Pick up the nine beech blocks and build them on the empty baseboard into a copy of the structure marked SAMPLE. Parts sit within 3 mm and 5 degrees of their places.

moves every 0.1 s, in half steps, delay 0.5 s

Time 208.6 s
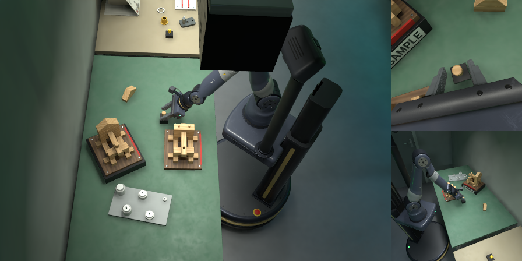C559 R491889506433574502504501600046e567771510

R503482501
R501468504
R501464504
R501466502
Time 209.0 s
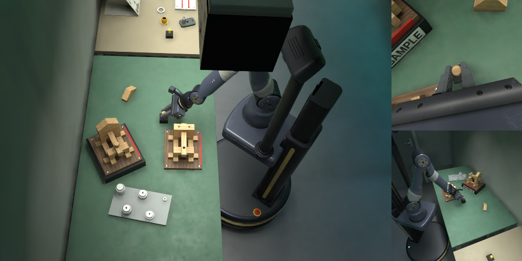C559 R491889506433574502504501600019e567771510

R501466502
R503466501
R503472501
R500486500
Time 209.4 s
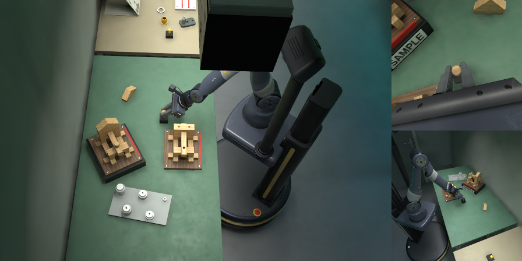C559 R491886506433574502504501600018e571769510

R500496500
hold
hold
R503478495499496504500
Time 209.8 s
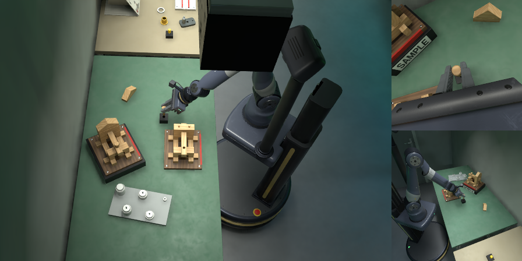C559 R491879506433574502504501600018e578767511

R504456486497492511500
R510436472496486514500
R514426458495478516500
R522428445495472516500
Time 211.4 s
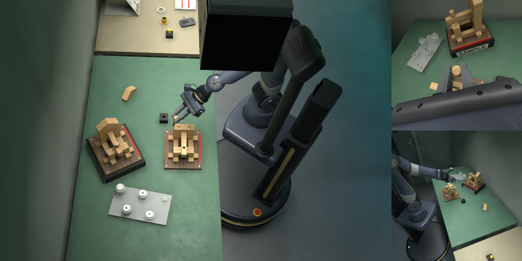C559 R505849472433562460450501586018e608762516

R506530492503496495500
R504516499
hold
hold
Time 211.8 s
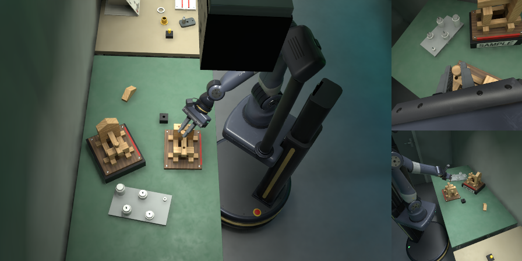C559 R513854457448571452432499573018e604762514

hold
R501504502
R503508501
R503508501
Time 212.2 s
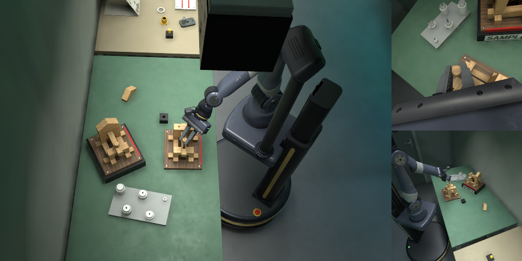C559 R515861454454575452428501570018e598762511

R502508499
R501506502
R499506504
R501516504
R503526501
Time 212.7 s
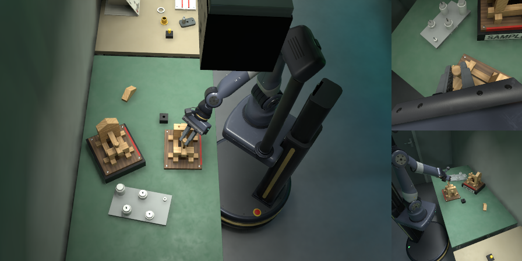C559 R515862454454575452428501570018e598763511

R503524501
R501518502
R501518502
R503520501
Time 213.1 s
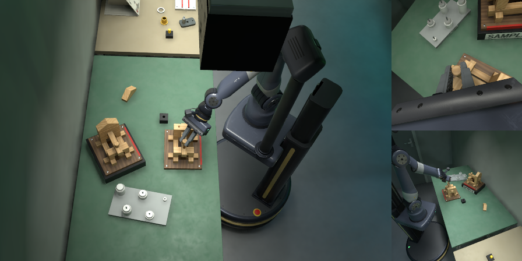C559 R515864454454575452429501570018e597763510

R503520501
R501514502
R501506502
hold
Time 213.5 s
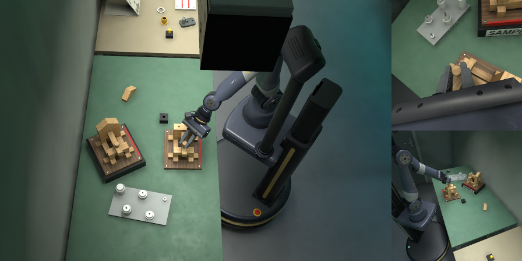C559 R515869454454575452428501570018e593763508

hold
R501502502500500500518
hold
hold
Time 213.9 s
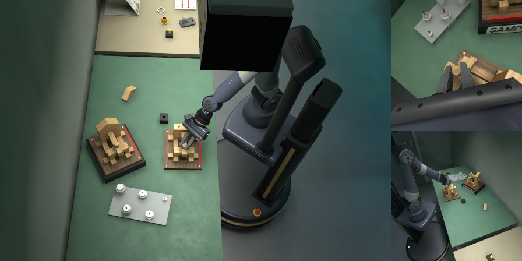C559 R515873454454574452428501570018e589764506

hold
hold
hold
R501480504
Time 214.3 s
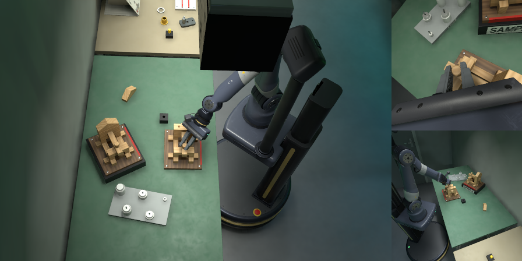C559 R515873454454574452428501570022e589764506

R497462509499500503520
R480454530497504505500
R462458550497506505500
R450466567499506503500
R443476577499506503500
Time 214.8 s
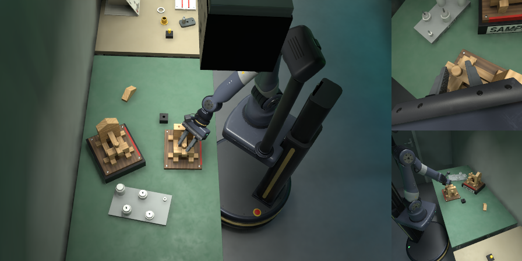C559 R515873454454574452428501570036e589764506

R442488582500506500500
R442496582501504497500
R444504579501500496500
R444508579501496496500
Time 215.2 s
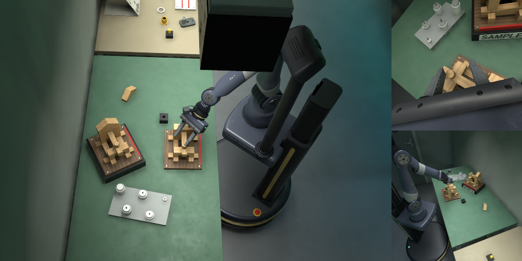C559 R510864460451572452430500571056e595763510

R444510581499494496500
R446514579499492496500
R446516579499490496500
R447518576497490499500
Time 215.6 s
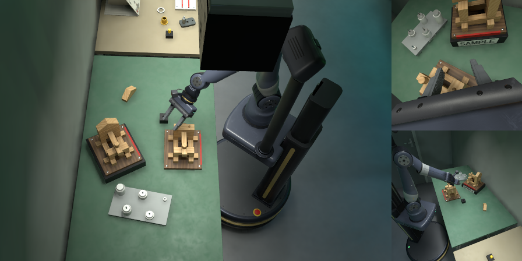C559 R497861477449573453433500574056e590764513

R447520576497488499500
R447524576498486501500
R448526574498484501500
R450528573499484503500
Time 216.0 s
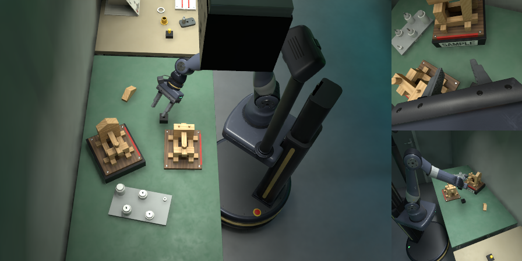C559 R485863494454574451429503570056e576767517

R448532574497486505500
R450534573497486505500
R451538570500486506500
R453540568500488506500
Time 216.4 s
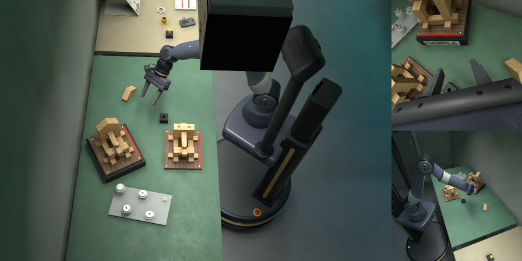C559 R472868511460573445422505563056e561775526

R459540555500492506500
R470536543501494504500
R480528530501498504500
R488522521501502502500
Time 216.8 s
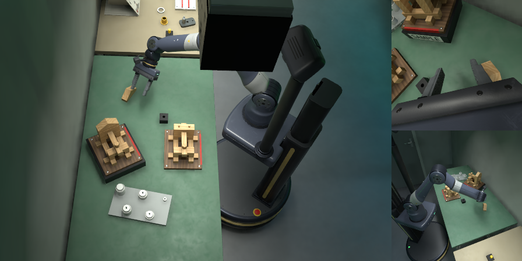C559 R460875527466572439415504553056e546788537

R495510510
hold
hold
hold
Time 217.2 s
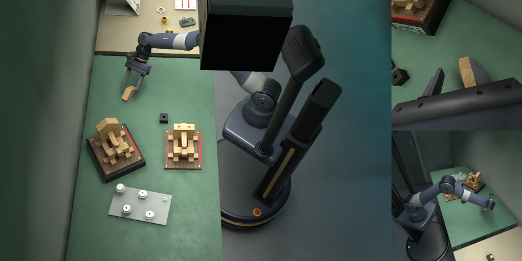C559 R451884539468571437411501546056e537803546

hold
hold
R504498499
hold
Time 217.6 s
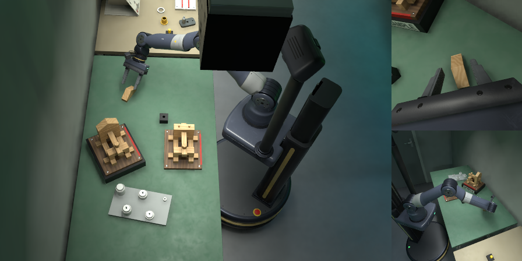C559 R449887542467571437412500547056e535806547

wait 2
R500514494
R496530489
R496536487
R496534489
R499528490
R499520492
hold
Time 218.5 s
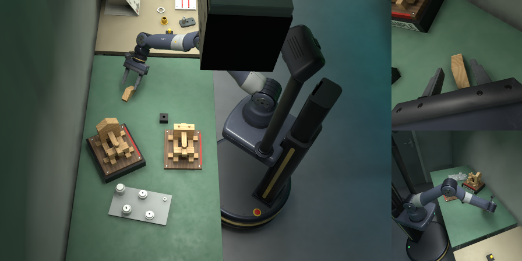C559 R449888541467571437412500547056e535807547

R502500499
R503498501500500500461
hold
hold
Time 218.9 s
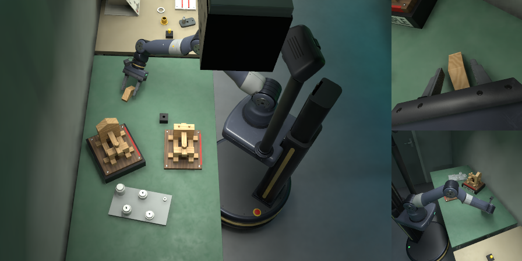C559 R447896539467571437412501547056e532811547

hold
R502498499
hold
R502496499
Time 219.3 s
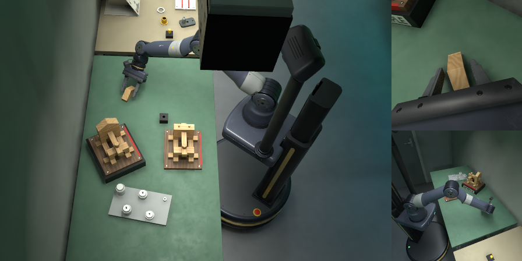C559 R447897538467571437412500547050e532811547

R502484499
R503470501
R503454501
R501446502
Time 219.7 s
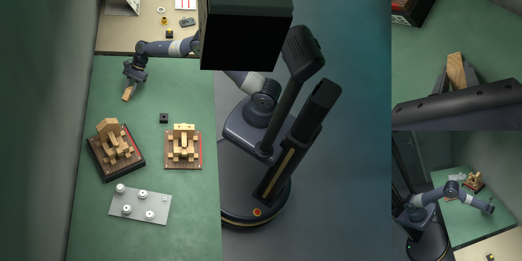C559 R447897538467571437412501547030e532811547

R502464499
R502486499
hold
hold
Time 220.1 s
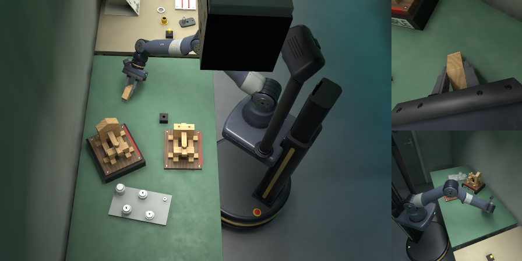C559 R447893538467571437412501547029e532810546

R509482495499506503500
R517466486497512503500
R526454475495518504500
R532450469493524504500
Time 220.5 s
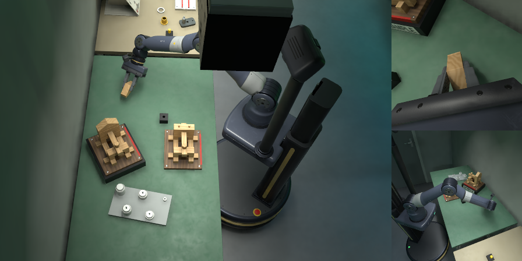C559 R447887538467571437412501547029e534806545

R537450465493530504500
R538454462492532502500
R540458462492532502500
R540462462494532502500
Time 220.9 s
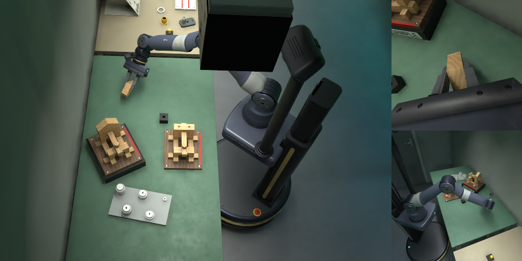C559 R449883536462569438415500552029e537802544

R543466463497532503500
R544470461499532503500
R546472460499532503500
R546472460499534503500
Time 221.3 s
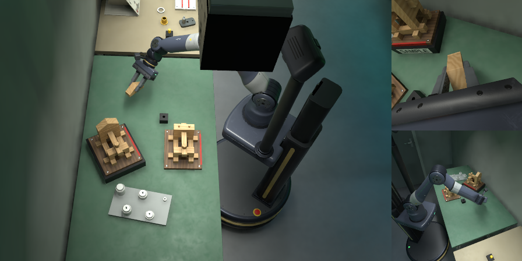C559 R457873528447564445429501571029e549786537

R550472459501534502500
R555474455500532500500
R559474449500532500500
R562476444500532500500
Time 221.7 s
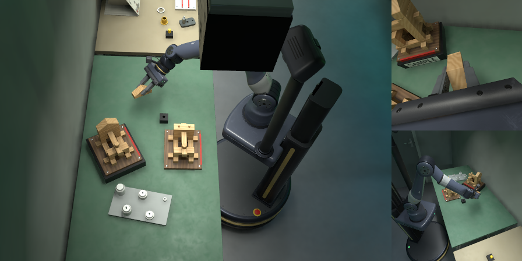C559 R466866520433562459449502586029e562774528

R567478441501530497500
R569482442501526496500
R571486439500520494500
R572492437499516492500
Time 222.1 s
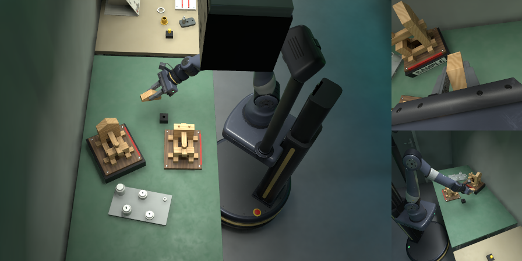C559 R477861510424561477473502596029e579766518

R574500436499512490500
R572504437498506488500
R562510444501498489500
R548514453501494491500
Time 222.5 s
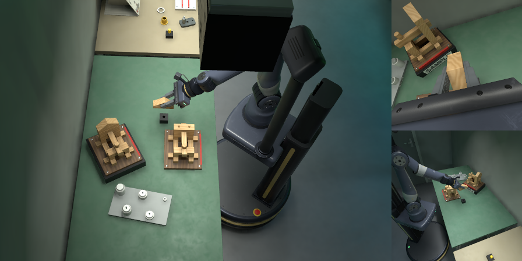C559 R492856497422563495495502600029e596763513

R529520472500494494500
R513522487501496497500
R503514497
hold
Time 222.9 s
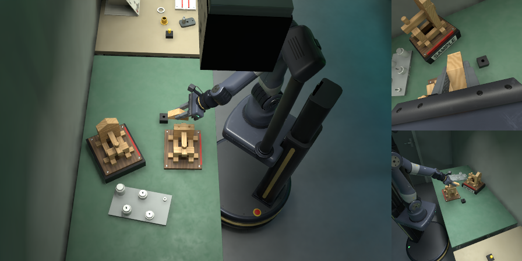C559 R508856483427569500502502600029e606762515

hold
hold
hold
hold
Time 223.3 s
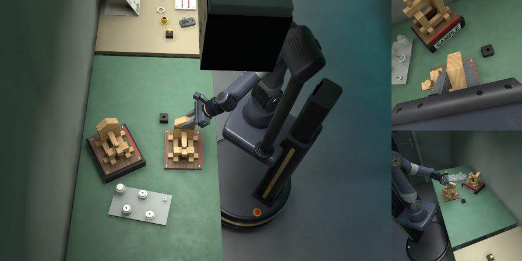C559 R514861478430571499499501600029e606762515

R499498503
R499500503
R499500503
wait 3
R503502501
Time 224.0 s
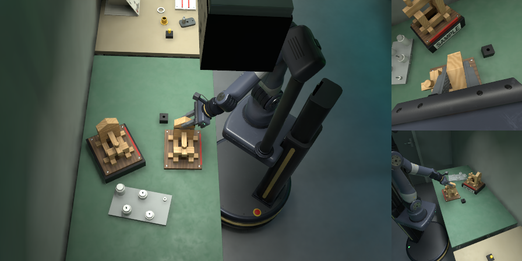C559 R513861478430571499499501600029e605762514

R503506501
R502506499
R500506500
R501506502
R502504506
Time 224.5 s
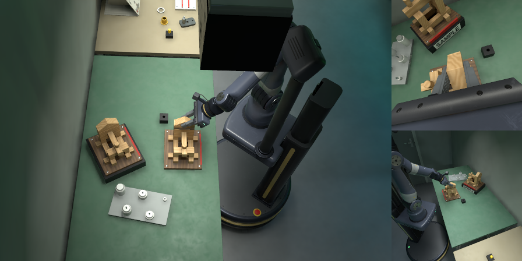C559 R513861478430571499499501600029e605762514

R501506504
R503508501
R502510499
R501510502
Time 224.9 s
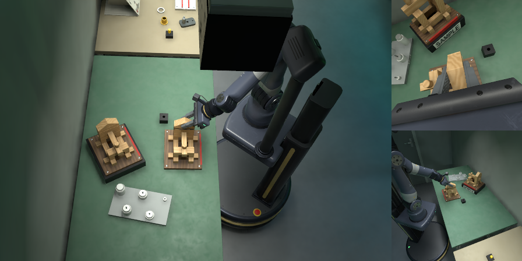C559 R513862478430571499499501600029e604762513

hold
hold
R501502502500500500516
hold
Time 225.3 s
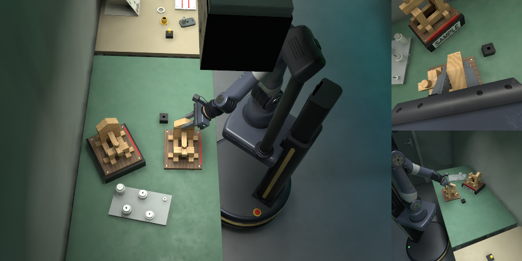C559 R513864478430571499499501600029e603762512

hold
hold
R501496502
R501484502
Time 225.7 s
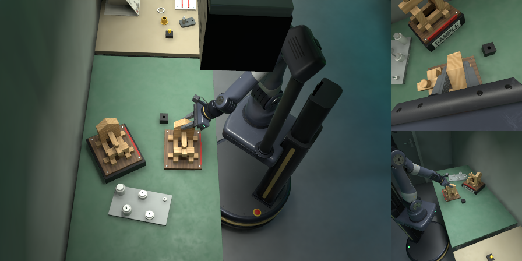C559 R513865478430571498499501600031e602762512

R503466501500500500509
R505446503
R512432505500500500517
R528424508
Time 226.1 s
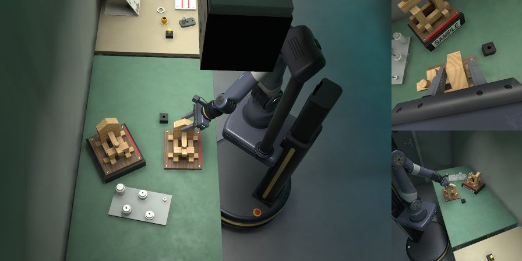C559 R513865478430571498499501600045e601762512

R543426509500500500508
R556438511
R559454514500500500508
R549472514
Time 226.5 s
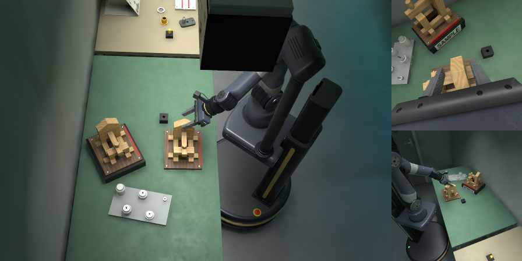C559 R514856478430571498499501600058e607762515

R532486509
R516496503
hold
hold
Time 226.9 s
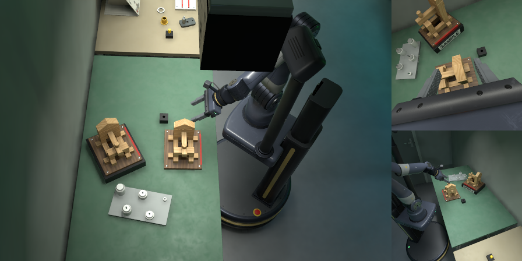C559 R524842480429571498498501600075e622764528

hold
hold
hold
hold
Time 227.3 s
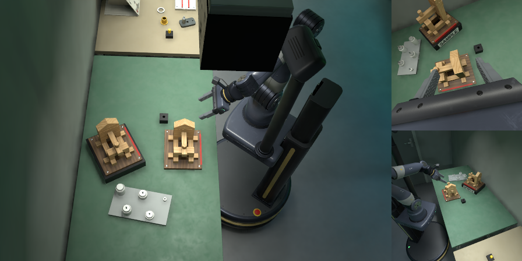C559 R530839482429571498498501600078e629767536

hold
hold
hold
hold
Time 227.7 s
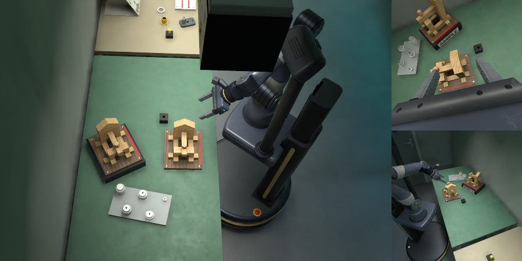C559 R530839482430571498498501600078e628767536

hold
hold
hold
hold
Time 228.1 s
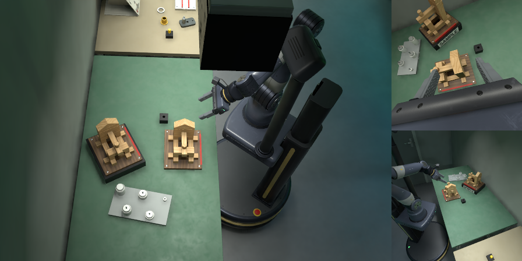C559 R530839482430571498498501600078e628767536

done
